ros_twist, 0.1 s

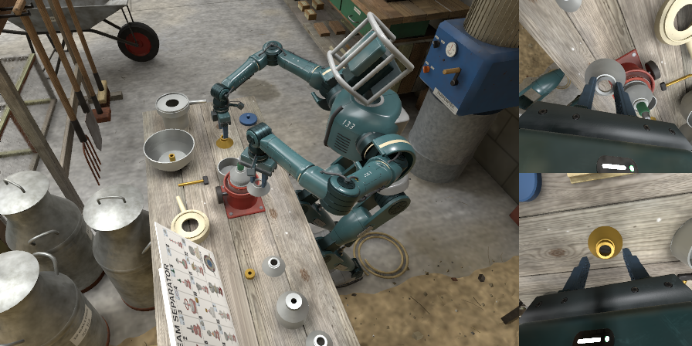R 492 -345 793, 0 0 -100, -11 99 0, 60. L 448 114 943, 0 0 -100, 73 -69 1, 32. Base. Camera 654 885 1854, -18 -65 -74, -97 25 1

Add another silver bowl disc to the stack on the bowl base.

right_twist: {linear: {x: 0.000, y: 0.000, z: 0.000}, angular: {x: 0.00, y: 0.00, z: 0.00}}
right_gripper: {position: 0.060}
left_twist: {linear: {x: 0.097, y: -0.140, z: 0.149}, angular: {x: 0.01, y: 0.02, z: -0.07}}
left_gripper: {position: 0.023}
cmd_vel: {linear: {x: 0.000, y: 0.000}, angular: {z: 0.00}}
